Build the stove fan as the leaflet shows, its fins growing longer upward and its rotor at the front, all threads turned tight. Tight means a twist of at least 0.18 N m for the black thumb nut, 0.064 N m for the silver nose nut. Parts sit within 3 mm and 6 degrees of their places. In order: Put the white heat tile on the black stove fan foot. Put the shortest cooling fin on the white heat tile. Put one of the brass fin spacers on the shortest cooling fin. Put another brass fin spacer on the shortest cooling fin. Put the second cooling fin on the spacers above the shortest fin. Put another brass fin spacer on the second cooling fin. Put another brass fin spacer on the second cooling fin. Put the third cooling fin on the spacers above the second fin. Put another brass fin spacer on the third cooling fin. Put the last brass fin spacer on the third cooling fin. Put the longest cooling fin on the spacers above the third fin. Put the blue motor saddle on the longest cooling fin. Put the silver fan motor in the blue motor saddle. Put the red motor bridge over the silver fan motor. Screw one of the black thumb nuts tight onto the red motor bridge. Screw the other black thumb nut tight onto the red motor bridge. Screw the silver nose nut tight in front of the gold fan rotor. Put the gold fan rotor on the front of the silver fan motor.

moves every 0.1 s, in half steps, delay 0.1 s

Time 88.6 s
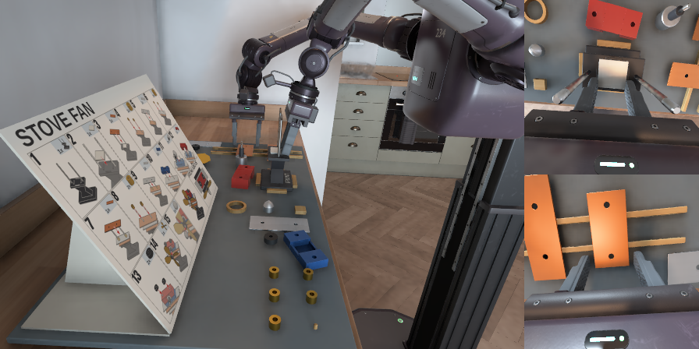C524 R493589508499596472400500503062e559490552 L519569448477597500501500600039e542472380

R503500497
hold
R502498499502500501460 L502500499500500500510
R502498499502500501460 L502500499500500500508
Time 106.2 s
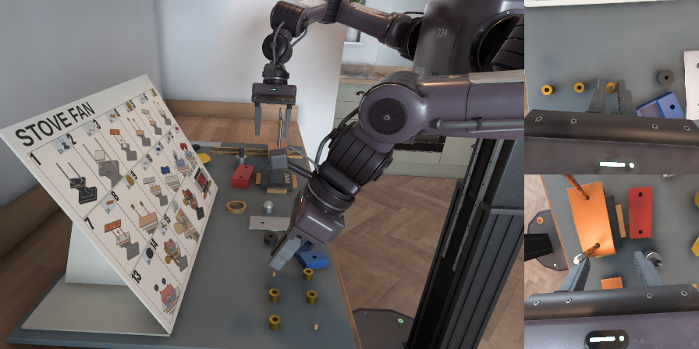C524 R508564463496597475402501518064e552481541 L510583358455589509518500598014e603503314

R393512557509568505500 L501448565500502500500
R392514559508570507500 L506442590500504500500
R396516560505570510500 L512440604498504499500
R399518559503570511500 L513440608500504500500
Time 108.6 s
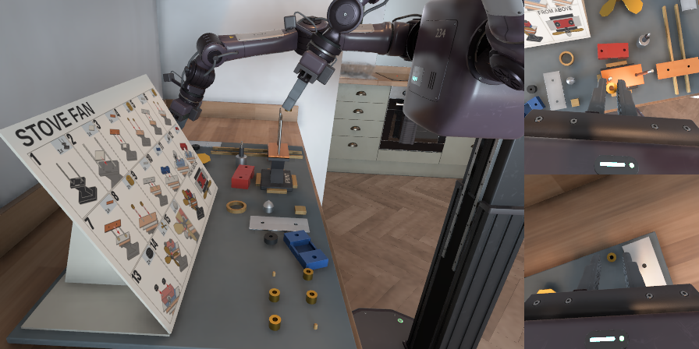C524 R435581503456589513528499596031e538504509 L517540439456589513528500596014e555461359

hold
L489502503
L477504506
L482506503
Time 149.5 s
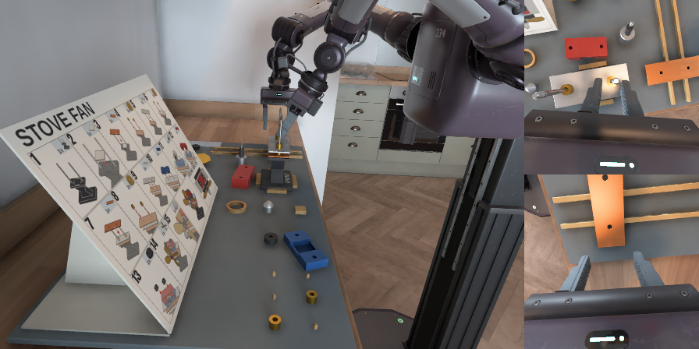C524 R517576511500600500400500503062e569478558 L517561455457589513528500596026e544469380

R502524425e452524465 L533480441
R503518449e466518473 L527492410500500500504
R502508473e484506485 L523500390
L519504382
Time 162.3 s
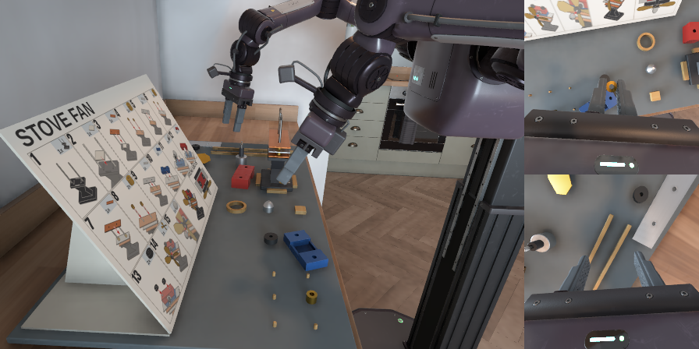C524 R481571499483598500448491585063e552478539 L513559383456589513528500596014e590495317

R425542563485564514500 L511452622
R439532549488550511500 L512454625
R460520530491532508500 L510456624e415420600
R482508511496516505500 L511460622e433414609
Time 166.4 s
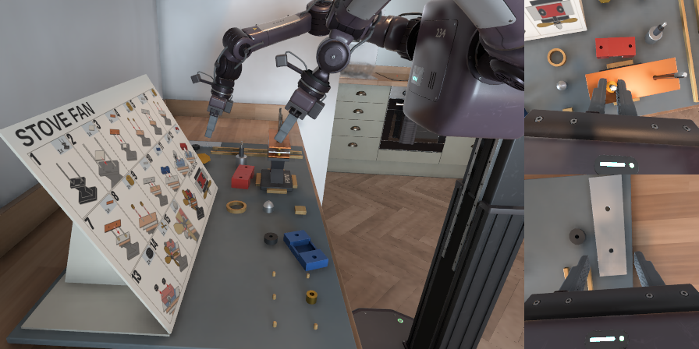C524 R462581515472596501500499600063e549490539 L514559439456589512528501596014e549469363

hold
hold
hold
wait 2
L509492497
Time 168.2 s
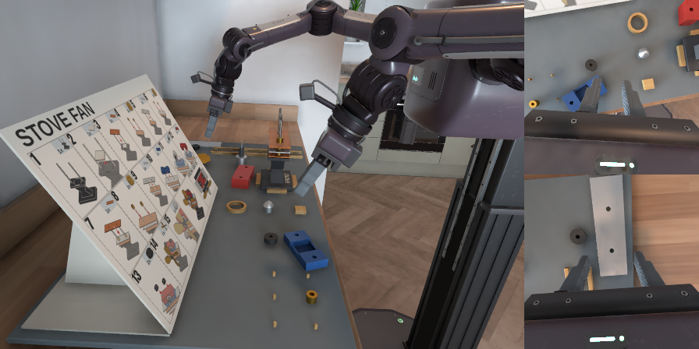C524 R462581515472596501500499600063e548490539 L522567385456589513529500596030e591493317

L508540371
L509540373
L509538381
L507530408
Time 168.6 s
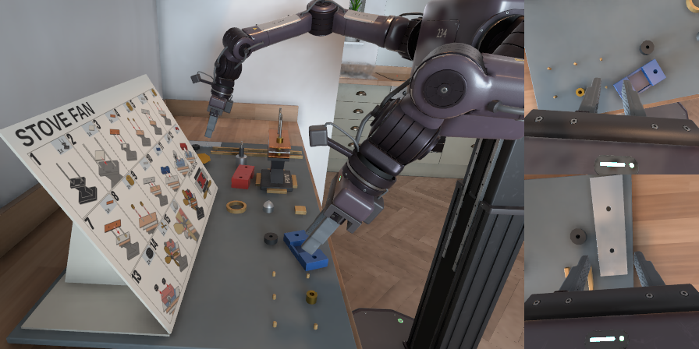C524 R462581515472596501500499600063e548490538 L523575360456589513529500596030e618512315

L503518440
L502508471
hold
L501498502500498500500
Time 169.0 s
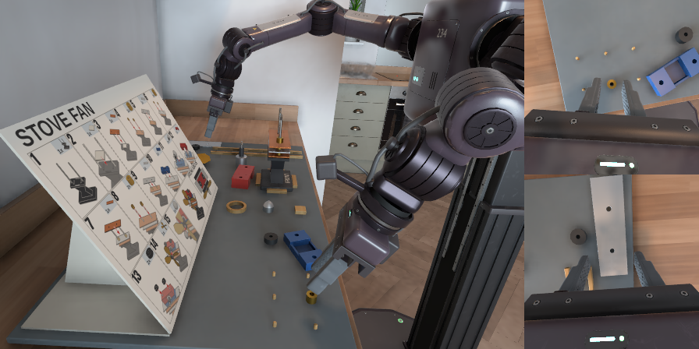C524 R462581515472596501500499600063e548490538 L523581344456589513529500596030e626514316

hold
hold
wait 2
L501496504
hold
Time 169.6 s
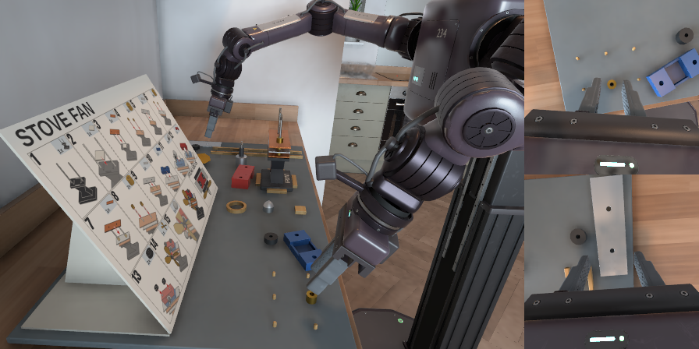C524 R462581515472596501500499600063e548490538 L523581345456589513528500596030e626514316

hold
hold
L501508502
L501520502
L501530502
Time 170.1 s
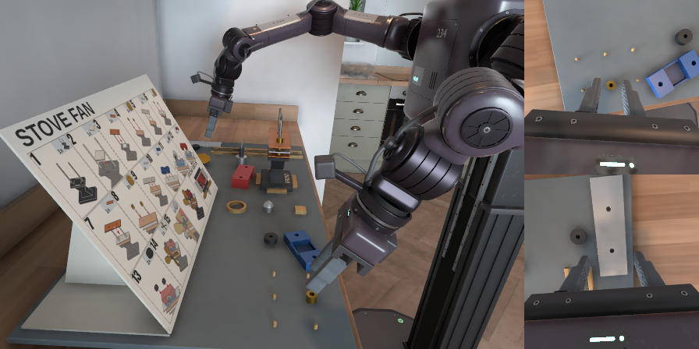C524 R462581515472596501500499600063e548490538 L523581345456589513528500596030e625514316

L501534502
L502528501e487484496
L502516501e491484495
hold
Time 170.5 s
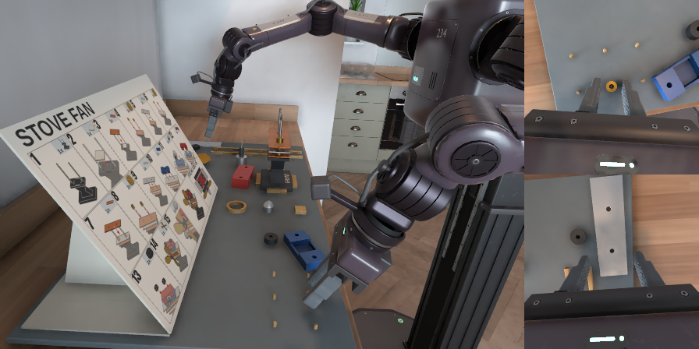C524 R462581515472596501500499600063e548490538 L523588345456589513528500596030e624512316

hold
hold
L503498503498500499470
hold
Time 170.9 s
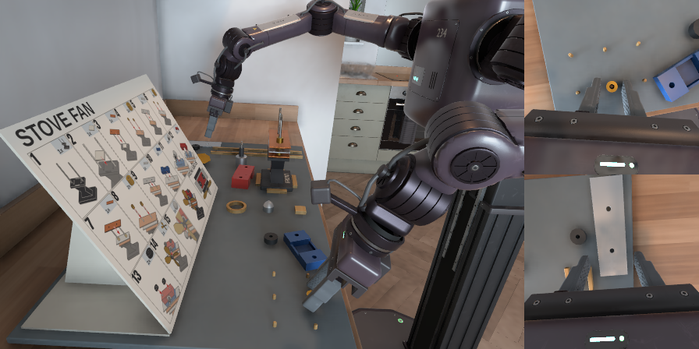C524 R462581515472596501500499600063e548490538 L523589345456589513528500596030e624511316

hold
L502498501
hold
hold
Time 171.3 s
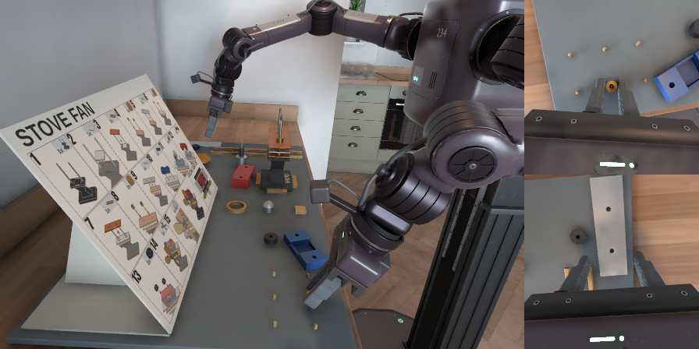C524 R462581515472596501500499600063e548490538 L523589345457589512528500596015e624511316

hold
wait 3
L503490503
L503482503
L502472501
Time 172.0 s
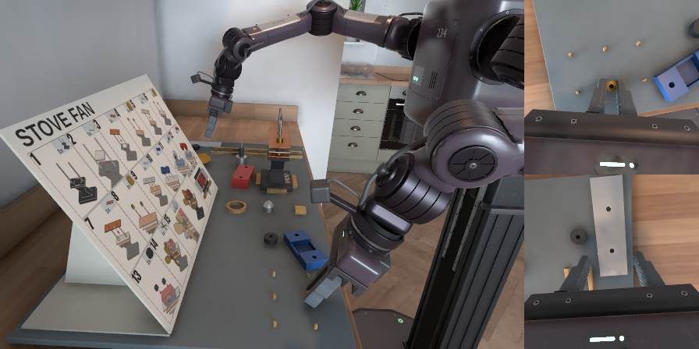C524 R462581515472596501500499600063e548490538 L523588345457589512528500596014e624511316

L501464504
L501458519
L500454540
L498450570
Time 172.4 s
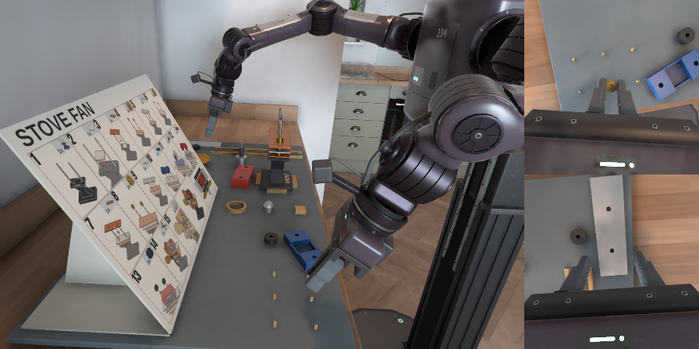C524 R462581515472596501500499600063e548490538 L523581347457589513528500596014e624511316

L496446597
L496446611
L495446613
L495446613
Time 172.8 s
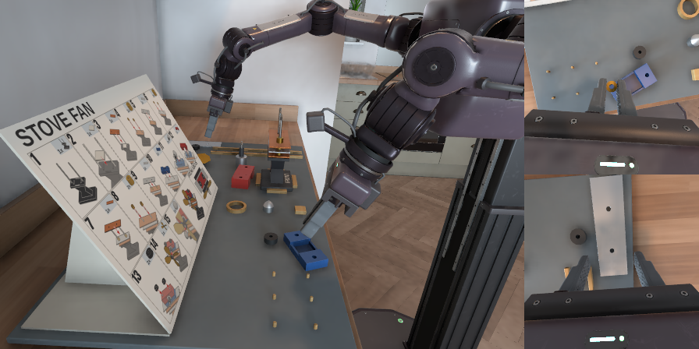C524 R462581515472596501500499600063e548490538 L522572363456589512528500596014e612506314

L495446613e382432518
L497446614502500501500e380418537
L497448614
L496450616
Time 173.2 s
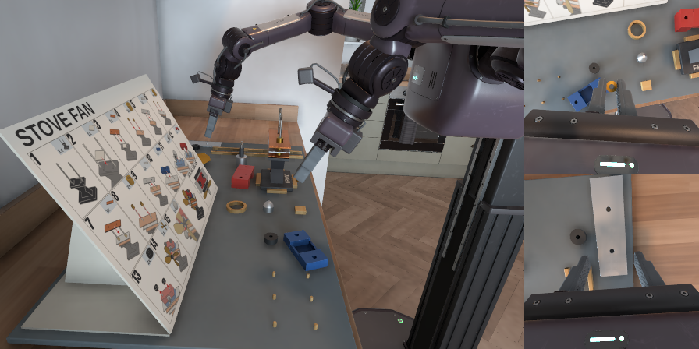C524 R462581515472596501500499600063e548490538 L521558391456589513528500596014e587491318

L496450618
L496452618
L496452618e428422608
L498456618e449418614
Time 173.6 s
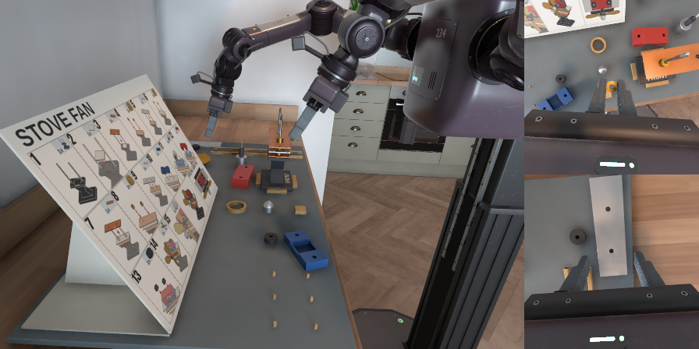C524 R462581515472596501500499600063e548490538 L519548416456589512528500596014e564475337

L498460618e465426617
L496470616500502500500e473442617
L497482608e475466610
L498498583e477490583
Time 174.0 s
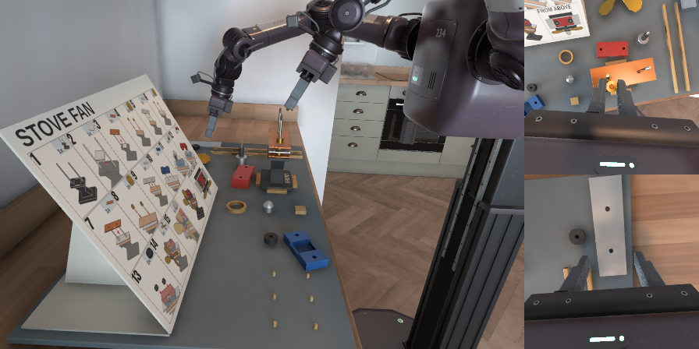C524 R462581515472596501500499600063e548490539 L518539443457589512528501596014e556458364

L499508550e482502553
L500508521
hold
hold
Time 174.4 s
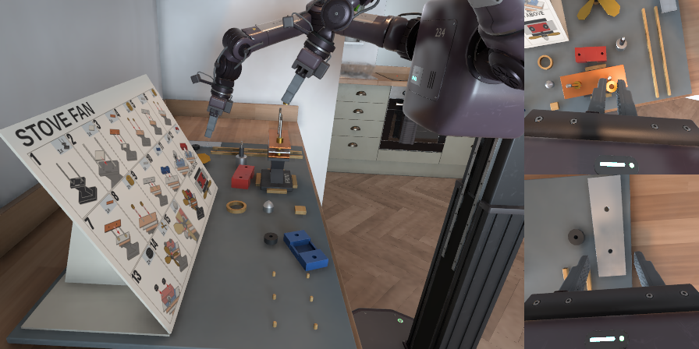C524 R462581515472596501500499600063e548490538 L518540456457589512528501596014e552456377

hold
hold
hold
L503500497
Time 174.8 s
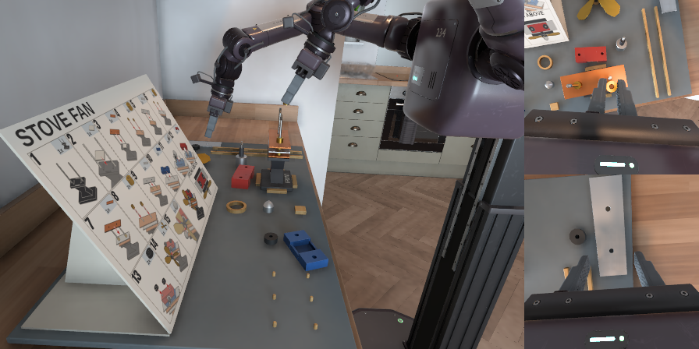C524 R462581515472596501500499600063e548490539 L518540456457589513529500596014e552456377

L502500494
hold
L504498495
hold
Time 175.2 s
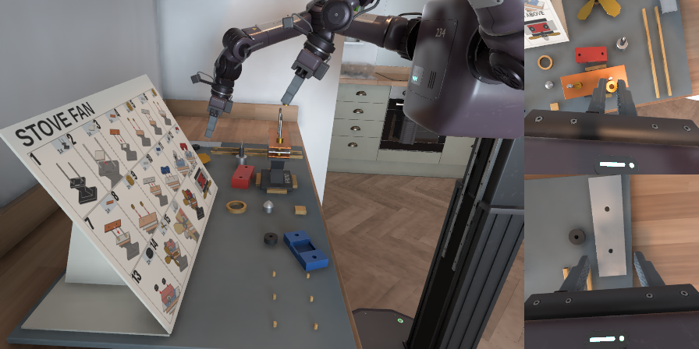C524 R462581515472596501500499600063e548490539 L517541456457589513529500596014e552456376

hold
L491502502
L480504504502498501500
L485506502
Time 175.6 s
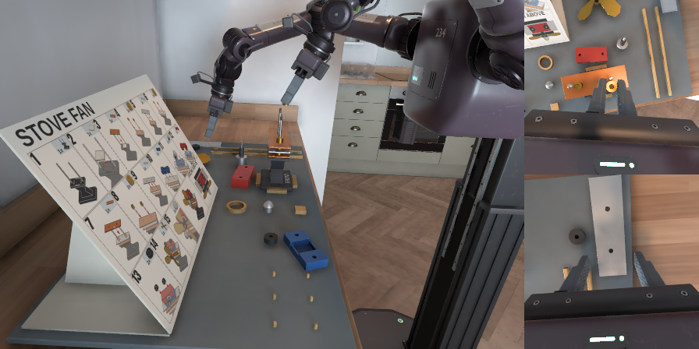C524 R462581515472596501500499600063e548490539 L517540455457589513529500596014e552457377

L496508499
L501510498
L503512497
hold
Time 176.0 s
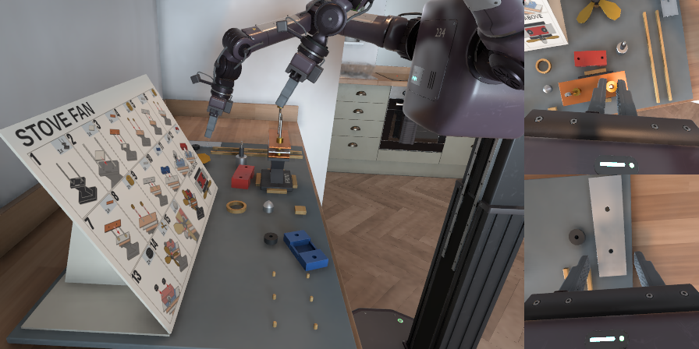C524 R462581515472596501500499600063e548490539 L514543456456589513528500596014e551458377

hold
L502498499
hold
hold
L503502497
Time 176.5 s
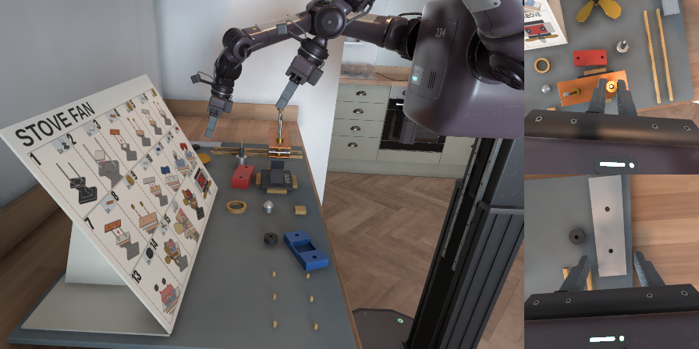C524 R462581515472596501500499600063e548490539 L514544456456589513528500596014e550459377

L503508497
L503516497
R502500499 L502524499
R502508499 L502536499
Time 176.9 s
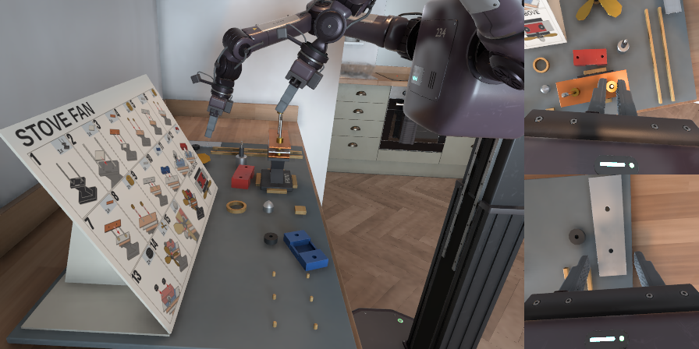C524 R462581515472596501500499600063e548490539 L514547456456589513528500596014e550459378

R501518498 L502544499
R501530498 L502544499
R501536498 L503540497
R501528496499502502500 L503528497e493510508
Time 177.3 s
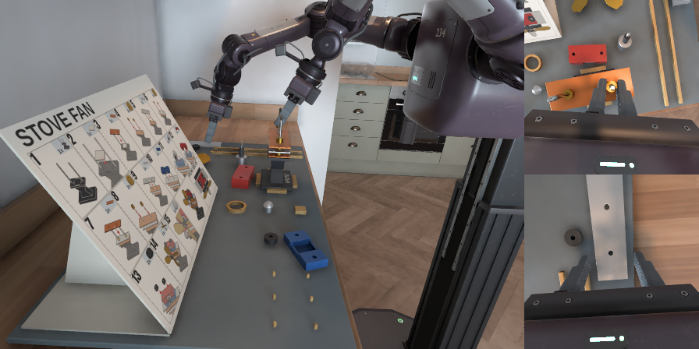C524 R462587515472596501500499600063e548492538 L514556456456589513528500596014e547464380

R503514497 L502514499e498504508
hold
R505500497
R503498497500498500460 L503498497500500500513
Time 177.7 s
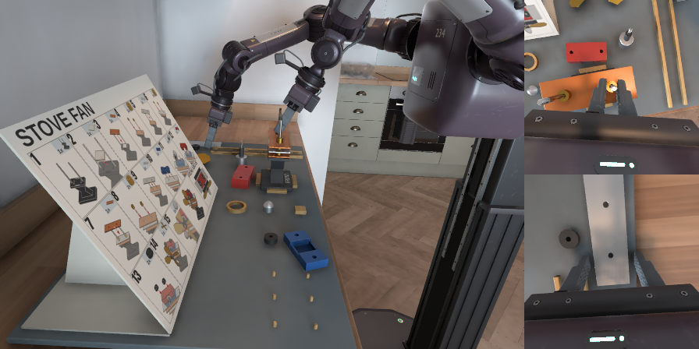C524 R462590515472596501501499600063e547494538 L514559456456589513528500596014e546465381

R502498499500498500460
R502498499500500500460
hold
hold
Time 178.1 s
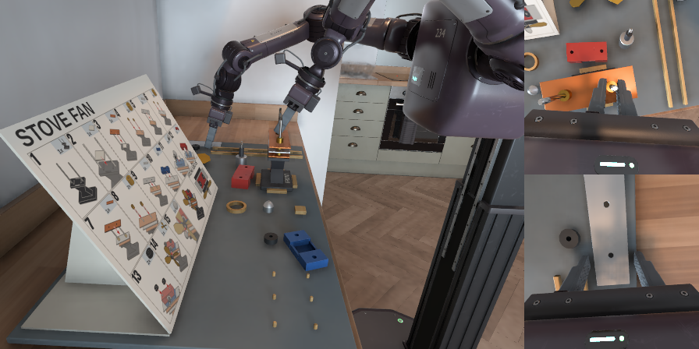C524 R462590515472596500501500600063e547495538 L514559456456589513528500596016e546465381

R502498499500500500460
R502498499500500500490
R502498499500500500490
R502498499500500500490
L502500499
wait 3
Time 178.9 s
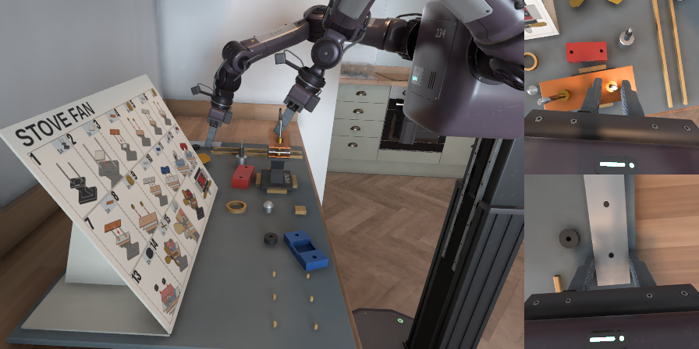C524 R462590515472596500501500600049e547495538 L514559456456589513528500596027e546465381

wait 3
R503498497
hold
hold
R504488495 L510492495
R507474490500496500500 L519484491
R523454473501480496500e503468497 L530474484498502499500
R539438455504464495500e507454498 L538472470496506499500
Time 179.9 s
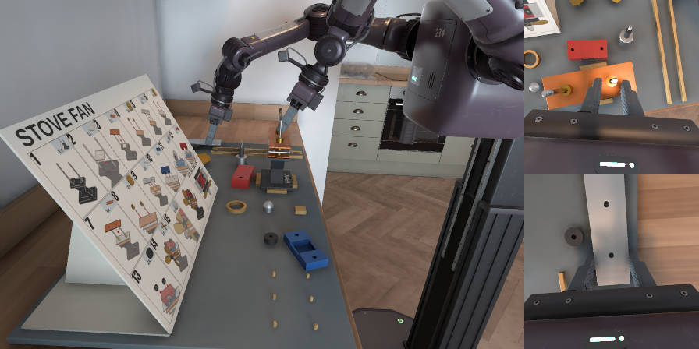C524 R463587513473596499497500600049e548493538 L517557455457589513528500596027e547464380

R553428437504450495500e511450499 L547482441491516495500
R563426423504440493500 L548496410486524490529
R567426416502436492500 L544510390483530487500
R568428414500434494500 L538518382482534484500
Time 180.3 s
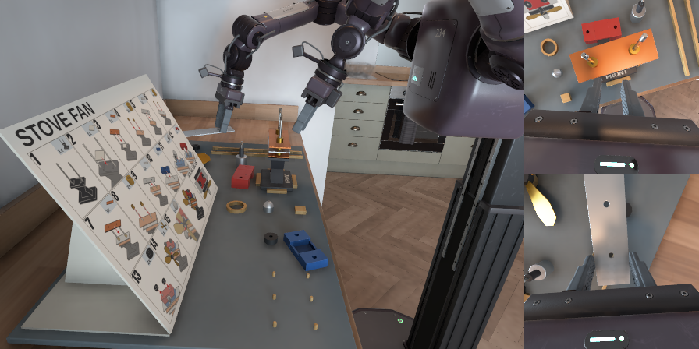C524 R474571499479597492458498591049e551482539 L526555440463592511541506591027e552461368

R567430416499432496500 L528526379482536484500e548526396
R567430416497434497500 L519532381484536485500e555532402
R570430415496434499500 L513538381484536485500e554542410
R572434415494434500500 L504542382486538485500e554544424
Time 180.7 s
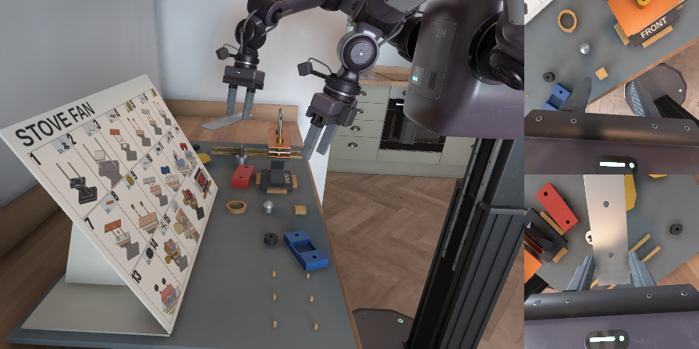C524 R489556480488598483419500559049e555471538 L531561413477597507565510575056e562467344

R572438415494434500500 L494548388488538484500
R569444416493438502500 L487552392489538482500e531554453
R553458435493452502500 L480556394489538482500e519550466
R536474457493468502500 L476556401490536484500e508538481
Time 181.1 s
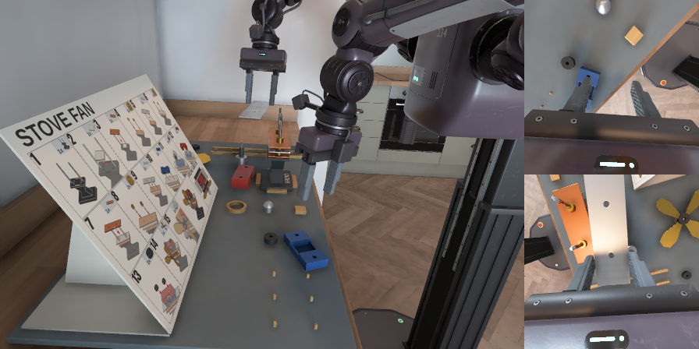C524 R503543462496597475401500514049e558464535 L529572388491600504585506552056e573478329

R519488479496484501500 L481544425493528489500e497526495
R507496496 L487528454496520493500e492522500
R503498503498500499500 L494512479497512497500e491514502
L499502496e493506502
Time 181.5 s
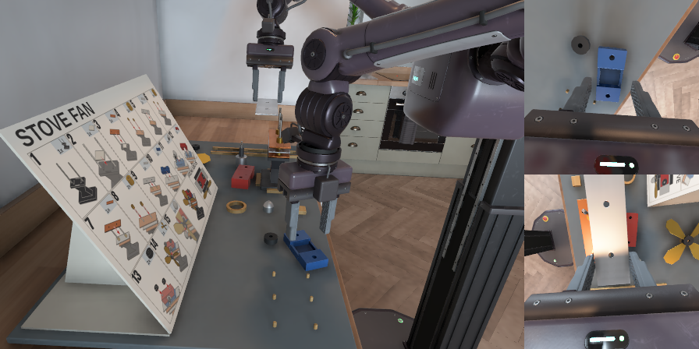C524 R507541457499596473400500504049e558462534 L525582373500600501594500535056e575485325

R503498503
hold
hold
hold
R501500504 L501496504
